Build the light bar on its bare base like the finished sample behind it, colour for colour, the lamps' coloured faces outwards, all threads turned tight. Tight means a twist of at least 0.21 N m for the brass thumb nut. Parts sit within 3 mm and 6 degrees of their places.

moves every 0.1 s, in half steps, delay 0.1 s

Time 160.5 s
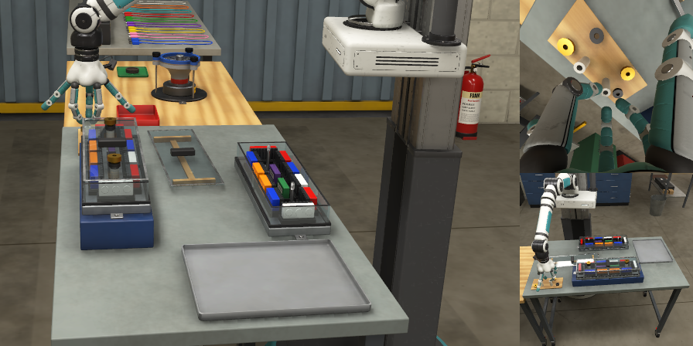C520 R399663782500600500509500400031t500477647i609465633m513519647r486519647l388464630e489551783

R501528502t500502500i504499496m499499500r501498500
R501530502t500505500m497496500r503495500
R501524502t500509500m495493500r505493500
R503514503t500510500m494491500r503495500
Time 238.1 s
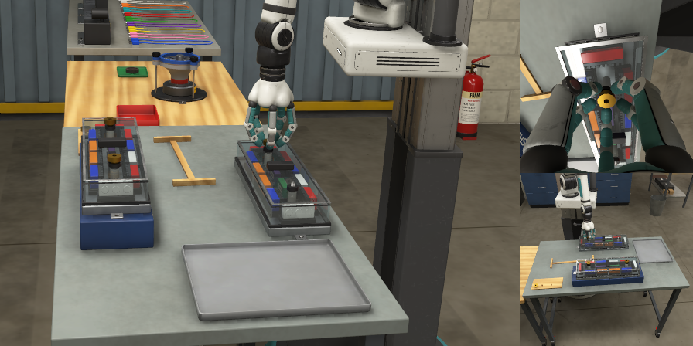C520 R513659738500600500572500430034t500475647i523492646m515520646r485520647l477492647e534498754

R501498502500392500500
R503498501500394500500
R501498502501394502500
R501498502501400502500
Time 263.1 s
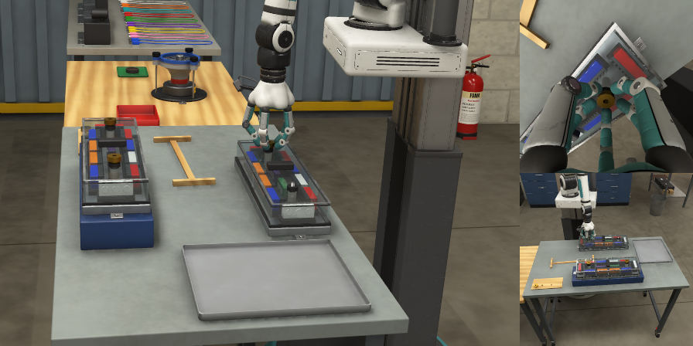C520 R513660738500600500600500500032t500476646i523492646m514519646r486520646l477493646e533499754

R501498502500504500500t500504500i496502500m497496500r503496500l504501500
R503498503498512501500t500500499i499501499m499499499l501500499
R503500503498548501500t500507495i489504493m492490493r508489492l511503493
R501500502500586500500t500515491i479508486m487482487r513481485l521506487
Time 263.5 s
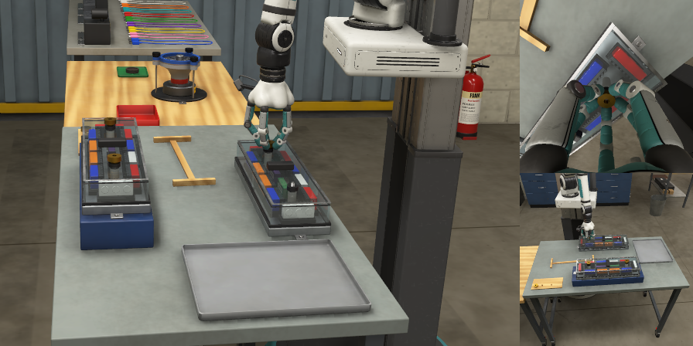C520 R513660738500600500600500495024t500480647i519493647m512516647r488517648l481494647e534498754

R501498502500602500500t500520488i474510481m484478482r517476480l526508482
R501498502500604500500t500519489i475510482m484479483r516477481
R502496504500606500500i475511483r516478482l525506483
R502496504500606500500i476511483l525505484
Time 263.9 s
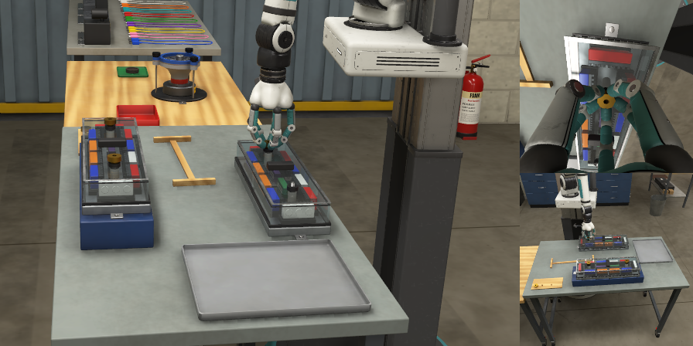C520 R513660738500600500573500432020t500482645i517492645m511514645r489515646l483496645e533499753

R503496503500606500500
R503496503500606500500
R502496504500606500500
R503496503500606500500
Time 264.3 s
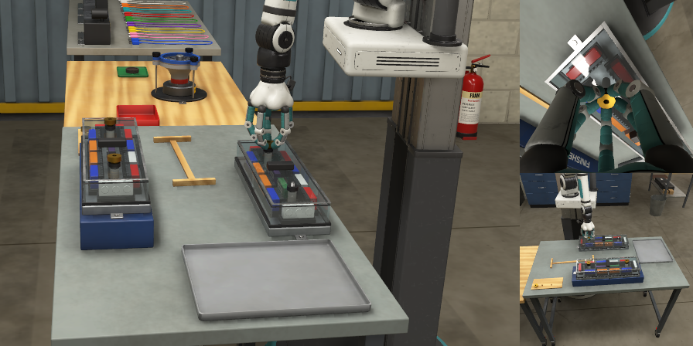C520 R513660738500600500503500400020t500482645i517493645m511514645r489515646l483496645e533499753

R503496501500606500500
R502496504500606500500i476512484l526504484
R502496504498606501500
R503496501498606501500
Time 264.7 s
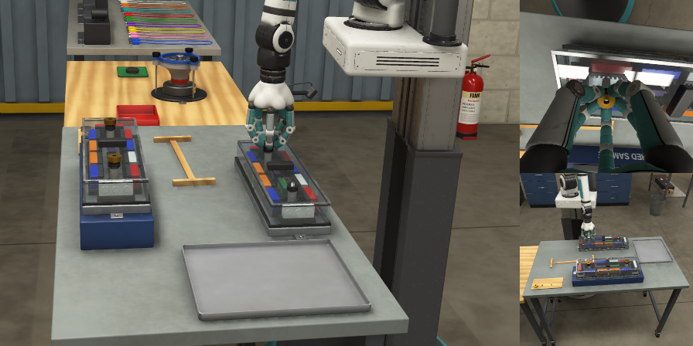C520 R513660738500600500431500428020t500482645i517493646m511514646r489515646l483496645e533499753

R503496501500606500500
R503496501500608500500i476514482m482481483r515477482l526502483
R503496501500608500500m480482483r513476482l526500484
R501496502500606500500i477517482r511475482l527496484
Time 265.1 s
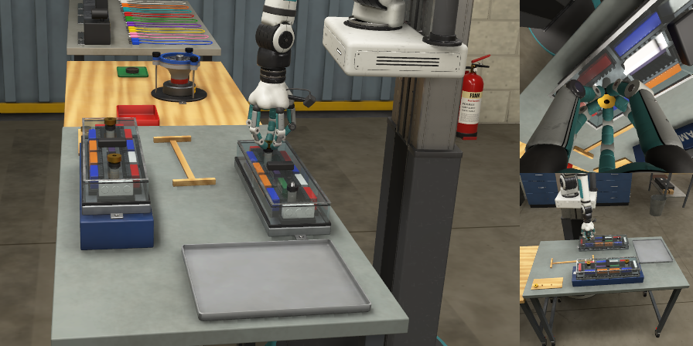C520 R513660738500600500400500498020t500482645i517491646m514512645r492517646l482499645e533499753

R501496502498600501500i477518482m477484483r509474482l527493484
R501498502500486500500m475486483r506473483l527491484
R501498502i477519482m473487483l527489484
R503498501500472500500
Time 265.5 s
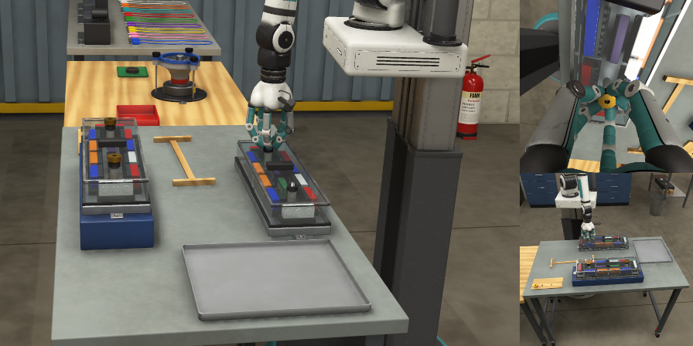C520 R513660738500600500409500542020t500482645i517492646m516510645r494517645l482499645e533499753

Ri476512483m476486484l529493483
hold
R503498503500504500500
R503498503500514500500t501518489i476509483m476487483l530492482
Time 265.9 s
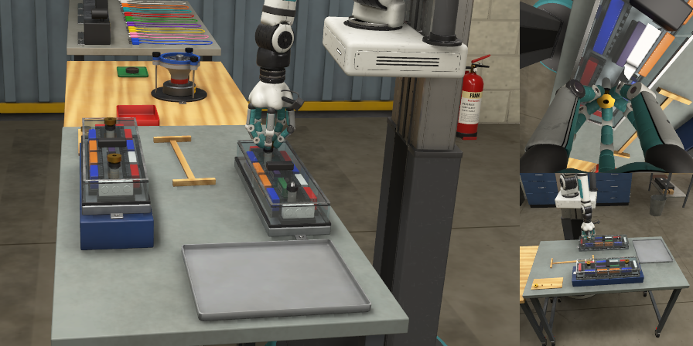C520 R513660738500600500405500530020t500482646i517497645m513512645r491515646l481497646e533499753

R503498503500526500500
R503498503500534500500t501519489m475488484
R503498503498534501500
R502496504498524501500t501518489i477509484r509473482l522510485
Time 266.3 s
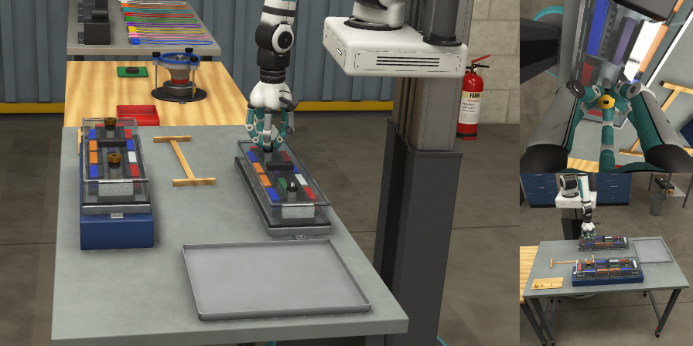C520 R513660738500600500411500546020t500481646i516496645m513511645r491516646l489484643e533499753

Ri483509487m478488485l517521486
R507496510i483509488m478489485
Ri484510488
Rt500513492i487507490m482489487r511477485l514515489
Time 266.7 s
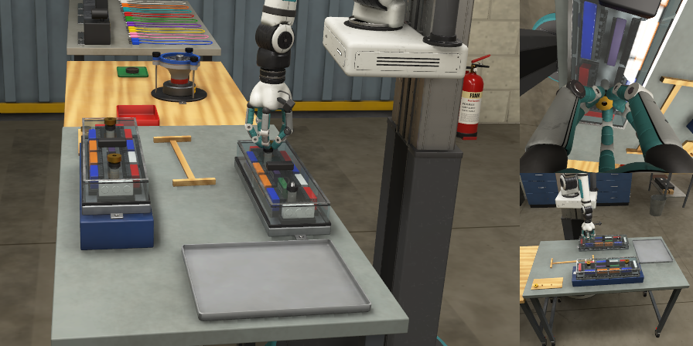C520 R513660737500600500415500552019t500483645i513496644m511511645r490517646l491484642e533499753

Rt500505498i495503497m493496497r503490496l505506497
Rt500499500i500499500m499500500r500499500l499500500
R504494509m499501500r499500500
Rt500500499i500501499m499501499r498500500
Rt500501499i499501499m498501499r498500500l500501500
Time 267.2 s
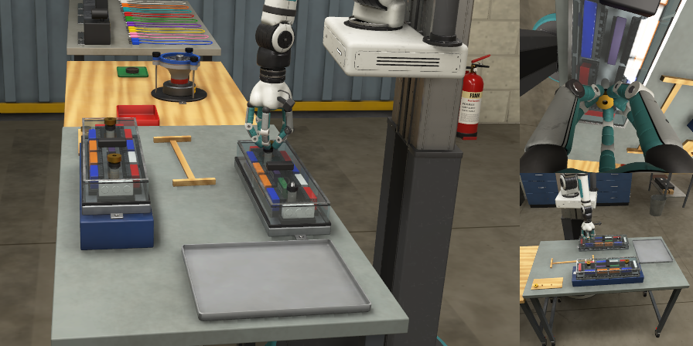C520 R513660738500600500415500553023t500480646i516493646m514511646r490519647l490482643e533499754

Rt500499499i500501498m499502499r498502500l498500499
Rt500495500i506499499m501508499r496505500l492501501
Rt500495500i508498500m502510500r496504500l491501502
R503486503t500496501i509498501m502510500l491505503
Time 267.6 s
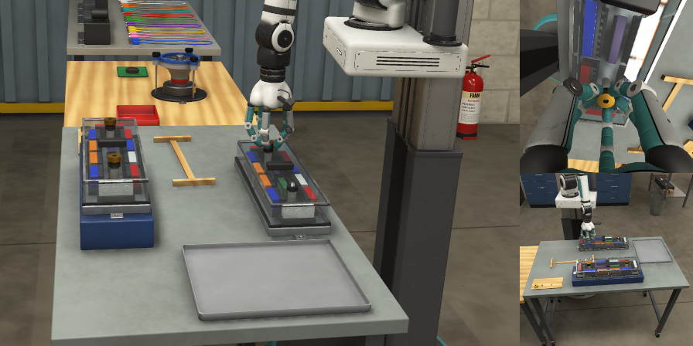C520 R513660738500600500415500553029t500478646i519493645m515515645r488520647l486482643e534498754

R503472501i505499501m501504501l493507502
R503456501t500498500i502500501r499500500l495507501
R502448504t500499500l496504501
R502454504
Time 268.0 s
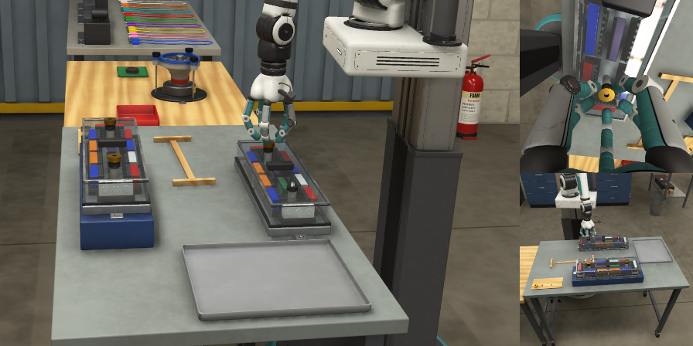C520 R513655738500600500415500553039t500473646i527492646m516523646r485523647l476489646e538495757

R501468502
R501484502
R501494502
hold
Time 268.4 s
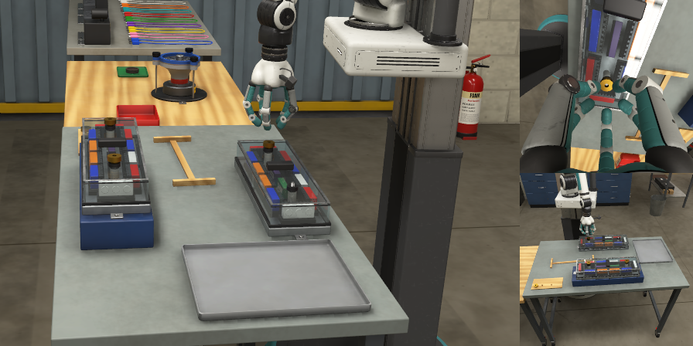C520 R514648738500600500415500553039t500473646i527492646m516523646r484522647l474491647e544490762

hold
B502502500
B509510500
B517518500
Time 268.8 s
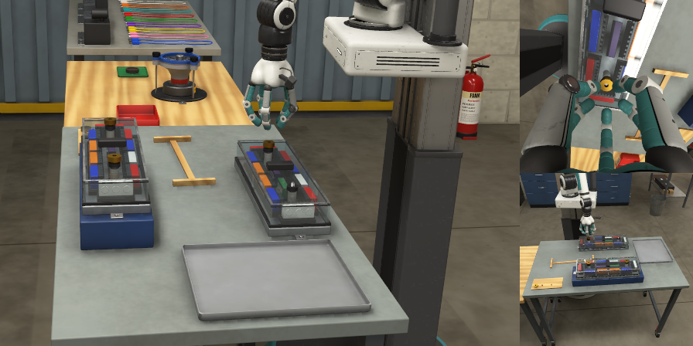C520 R513647738500600500415500553039t500473646i527492646m516523646r484522647l474491647e544490762

B519521500
R497502497502500499500 B513514500
hold
R507494510
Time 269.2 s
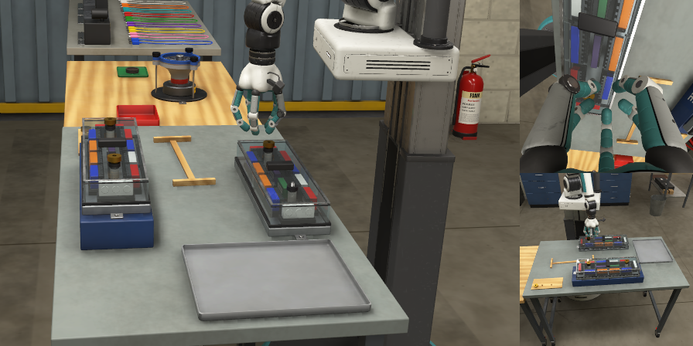C520 R506648729501600501415500552039t500473646i527492646m516523646r484522647l474491647e538490753

hold
hold
hold
hold
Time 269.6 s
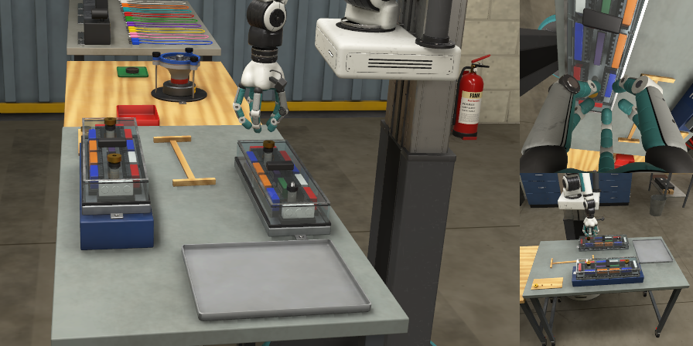C520 R508647731500600500415500553039t500473646i527492646m516523646r484522647l474491647e538490754

hold
hold
R500498504
R489494511500498500500
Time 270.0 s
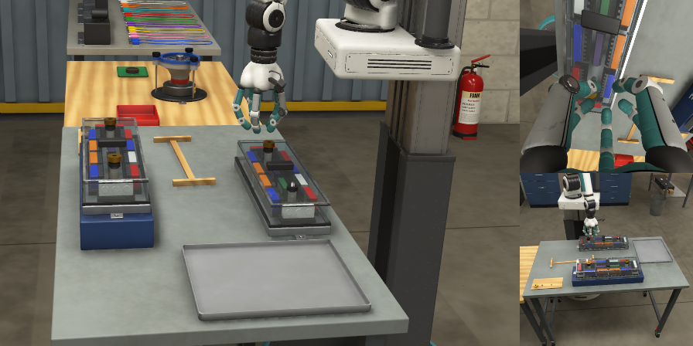C520 R507647731500600500415500553039t500473646i527492646m516523646r484522647l474491647e538490754

R475490519500496500500
R455488532500494500500
R436490544500490500500
R417492559500486500500
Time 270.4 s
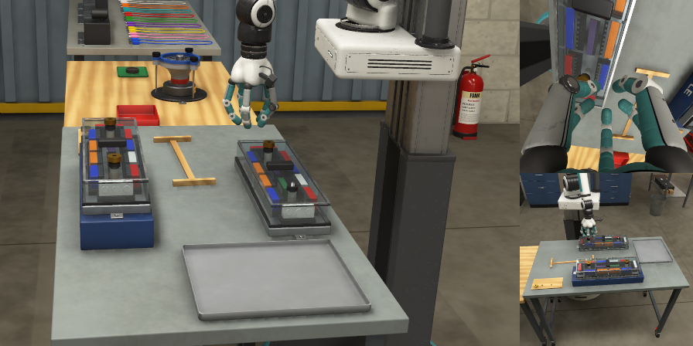C520 R500646735500600500413500549039t500473646i527492646m516523646r484522647l474491647e537490757

R403494567500480500500
R394496573501476502500
R391496577501472502500
R389496577503468501500
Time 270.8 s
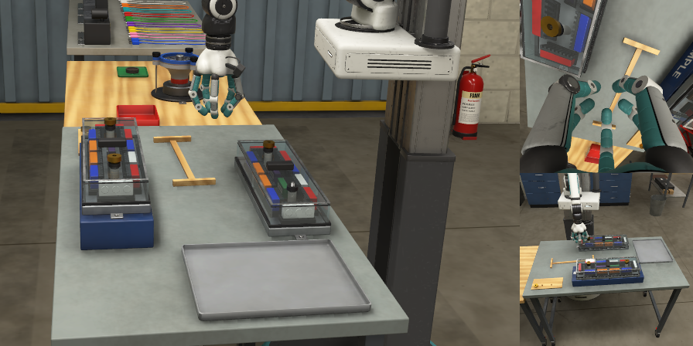C520 R478645750501600500406501535039t500473646i527492646m516523646r484522647l474491647e528493763

R389496577503466501500
R390498575501462502500
R390498575501460502500
R391500577501460502500
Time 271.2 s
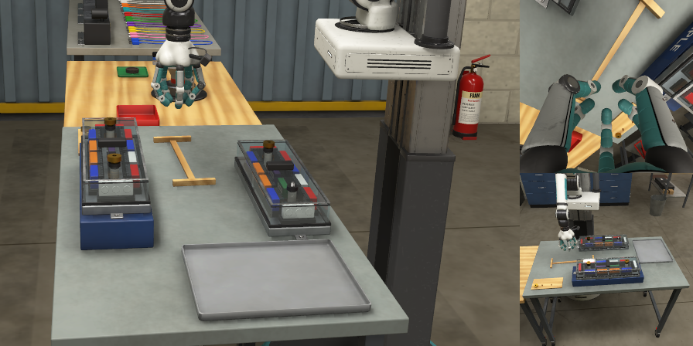C520 R454644766501600500400501509039t500473646i527492646m516523646r484522647l474491647e516499771

R391500577501458502500
R390504575501456502500
R390508575501454502500
R392514574501452502500
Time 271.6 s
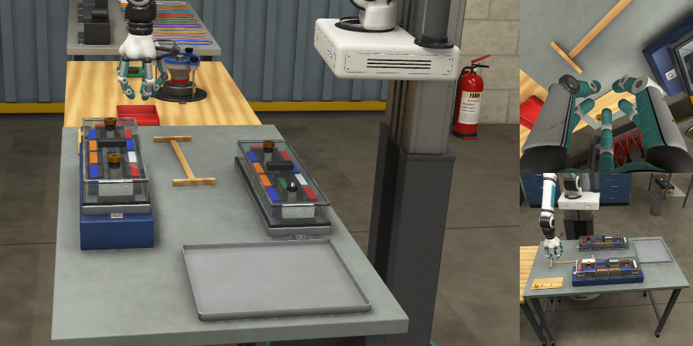C520 R430645782500600500403500477039t500473646i527492646m516523646r484522647l474491647e504510779

R394520573501452502500
R397530570501454502500
R404540567501458502500
R419554556501462502500
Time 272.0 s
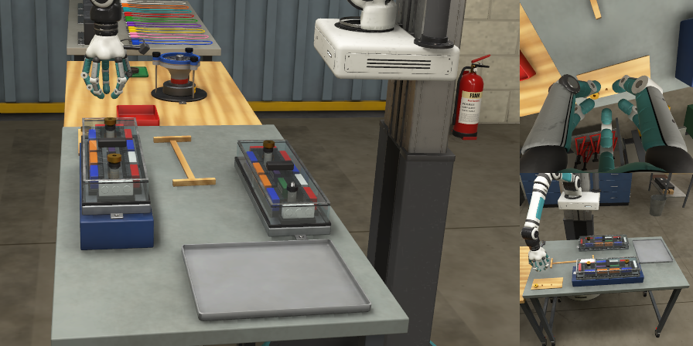C520 R406651797501600499416500445039t500473646i527492646m516523646r484522647l474491647e492528786

R435566543501470502500
R459568526501480502500
R478562514501488502500
R492548506
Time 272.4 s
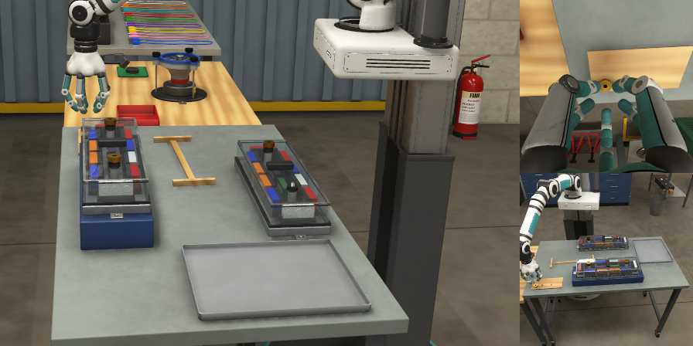C520 R394665806501600499429500430039t500473646i527492646m516523646r484522647l474491647e483553791

R500534500
R502516499
R502504499501500502500
hold
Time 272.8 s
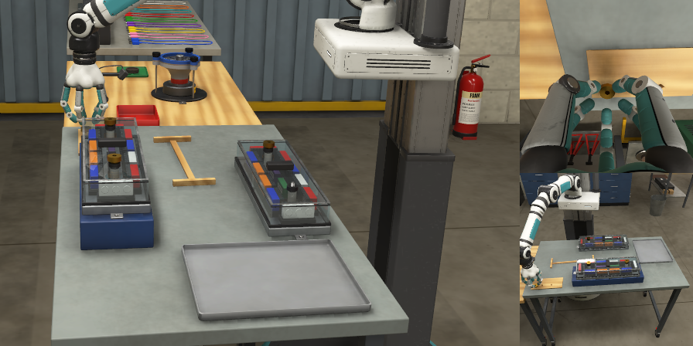C520 R393671806500600500430500429039t500473646i527492646m516523646r484522647l474491647e482561791

hold
R502496499
hold
R502496499
R501496497
hold
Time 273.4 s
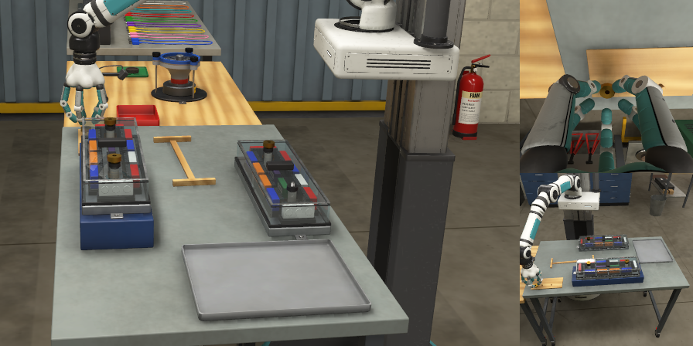C520 R393671806500600500430500429039t500473646i527492646m516523646r484522647l474491647e482560791

hold
hold
R504512500
R506526500t500501500i499500500r501498500l502501500
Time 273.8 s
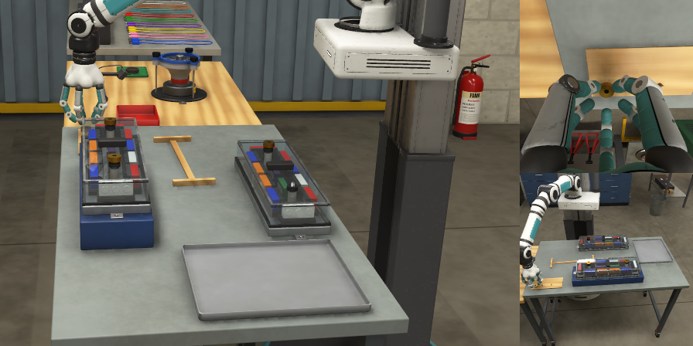C520 R393671806500600500430500429039t500473646i527492646m516523646r484522647l474491647e482560791

R504530498t500505500i495501500m498496500r503495500l505502500
R502524499t500508500i492502500m496494500
R503512501t500505500i495501500m494492500r503496500l505502500
Rt500505500i495502500m497496500r503496500l505502500
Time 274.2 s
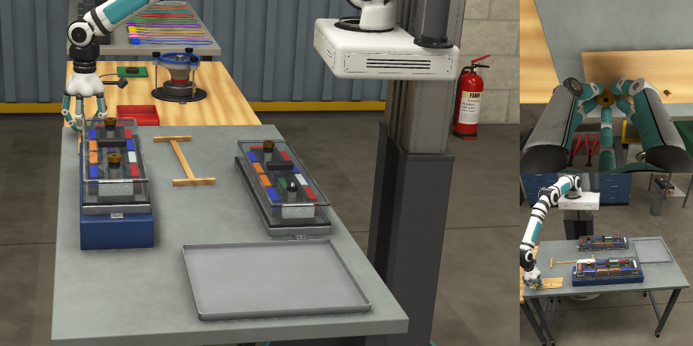C520 R393677805500600500430500429029t500479647i521493647m514519646r487518647l478493647e482565791

R504498500i496502500m497496500r503496500l505502500
Rt500504498i495502497m497497497r503495497l505502497
Rt500507496i490503494m494492494r506490493l510503494
Rt500509494i488504492m492489492r508488491l512504492
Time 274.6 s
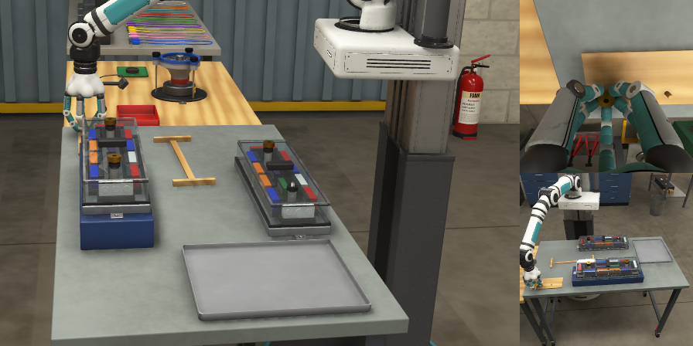C520 R393677805500600500430500429024t500481647i518494646m511516646r488517647l481494647e482565791

Rt500510494r508488492
R502494499i489504494l512504493
R502480499t500509495
R504464498
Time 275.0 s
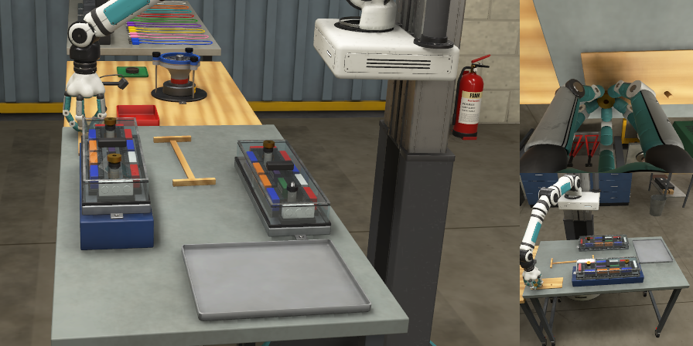C520 R393677805500600500430500429022t500481646i517494645m511515645r489516646l482494646e482565791

R513442490500494500500
R526428478500488500500
R545426457500476500500
R564436440500466500500
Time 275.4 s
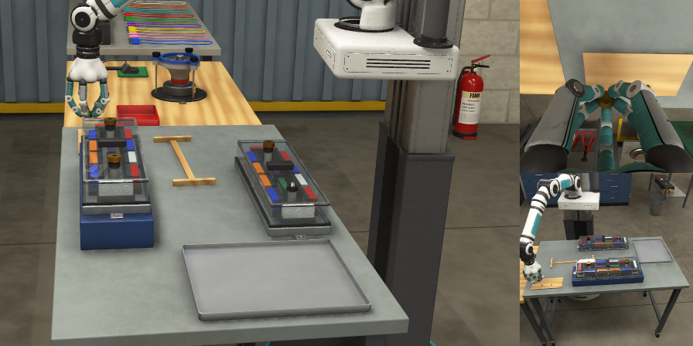C520 R397665802500600500434500424022t500481645i517494645m511515645r489516646l482494646e483552790

R579446425500458500500
R590456414499452498500
R595468407499448498500
R597476407499444498500
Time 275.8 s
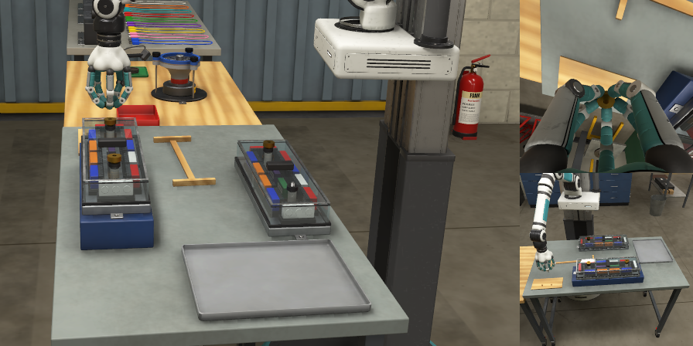C520 R417653782499600500467500405022t500481645i517494645m511515645r489516646l482494646e494523780

R599482406499442498500
R599486406499442498500
R599490406499440498500
R599492406500438500500
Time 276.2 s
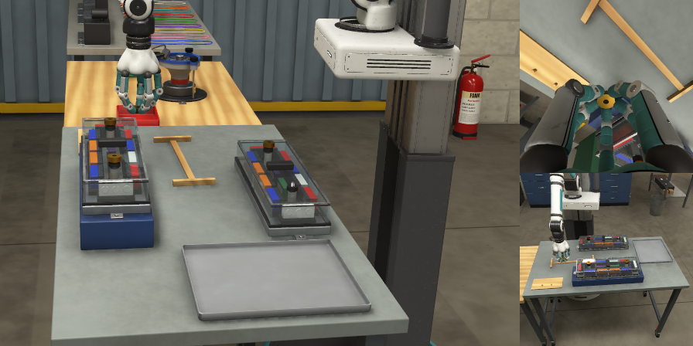C520 R435651764500600500505500400022t500481645i517494645m511515645r489516646l482494646e502513772

R599494406500436500500
R599496406499434498500
R597498407499432498500
R597498407499432498500i490505494r507487492
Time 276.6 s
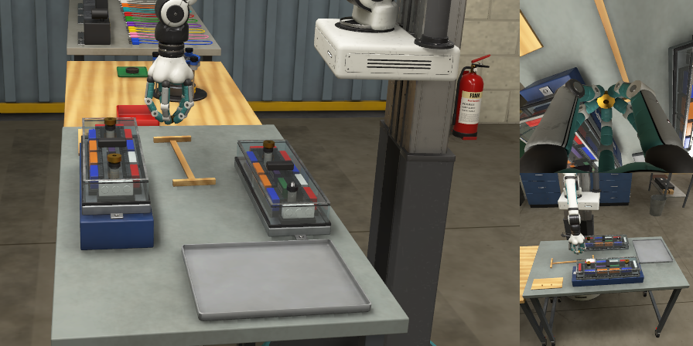C520 R457650743500600501552501415022t500481645i517494645m511515645r489516646l482494646e512504762

R599498406499430498500
R599498406499428498500
R597500407497426499500
R597500407497424499500
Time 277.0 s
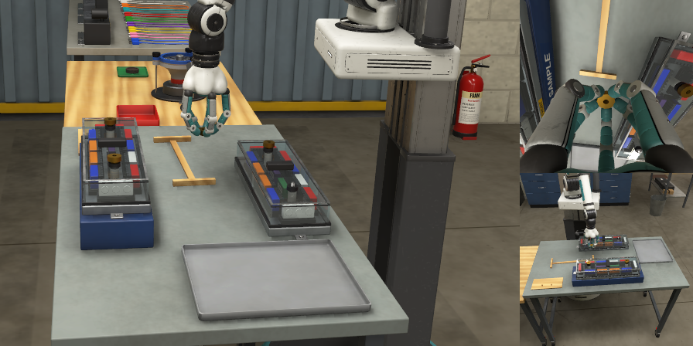C520 R478650723500600501588501453022t500481645i517494645m511515645r489516646l482494646e522500751

R597500407499424498500
R599502406500424500500
R598504404497424499500
R597504407497424499500
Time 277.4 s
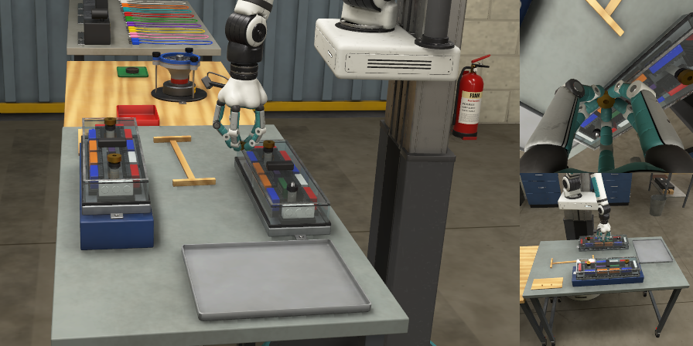C520 R499651702499600501600501509022t500481645i517494645m511515645r489516646l482494646e532499740

R591506412499428498500
R583508419499436498500
R569512432497448499500t500510495i490504495
R555514446497458499500
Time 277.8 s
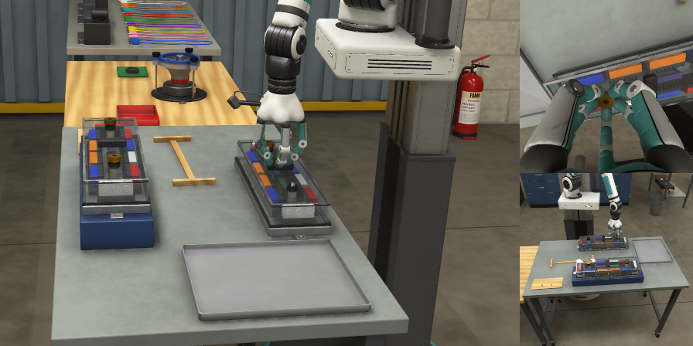C520 R520653682499600501580500560022t500481645i517494645m511515645r489516646l482494646e543502727

R535516464499472498500
R518518481499486498500
R508514492
R504504498498498501500
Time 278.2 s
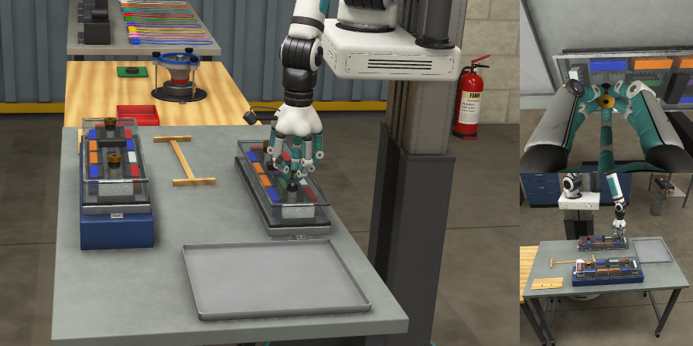C520 R525657677500600501571499571022t500481646i517494645m511515645r489516646l482494646e545504723

R501498502
hold
hold
Rm494489494
hold
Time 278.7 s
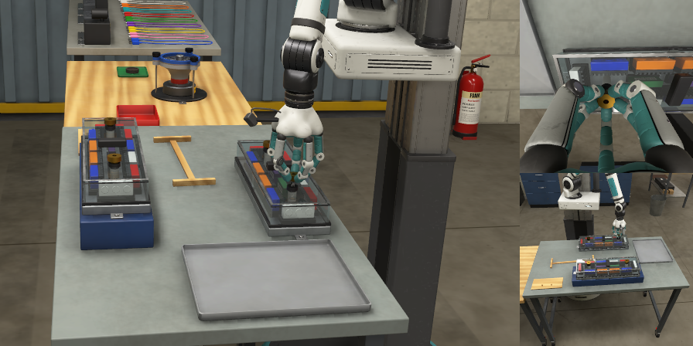C520 R525657677500600500570500571022t500481646i517494645m511515645r489516646l482494646e545505722

R500500504
hold
hold
hold
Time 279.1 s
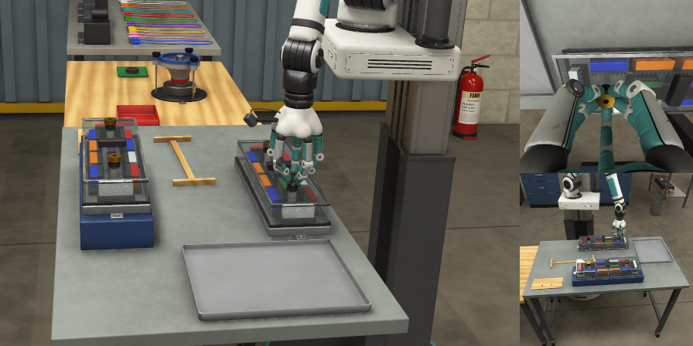C520 R525657677500600500570500571022t500481646i517494645m511515645r489516646l482494646e545505722

R501500502
R501502502
R501506502499500498500
R501508502
R501510502
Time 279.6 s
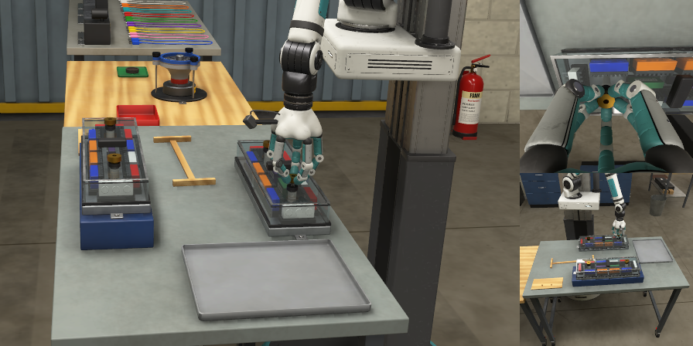C520 R525658677501600500570500571022t500481646i517494645m511515645r489516646l482494646e544505722

R501506502
R501498502
hold
hold
hold
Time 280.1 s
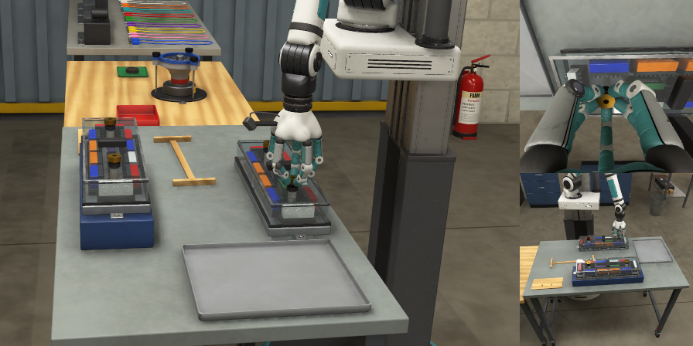C520 R525659677501600500570500571022t500481646i517494645m511515645r489516646l482494645e544506721

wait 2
R501500502500544500500t500511494i489505494m492489492r507486491l513504493
R501500502500588500500t500512493i488505493m491488491r508485490l514504492
R501500502500602500500i488506493
R503500501500604500500m491488492
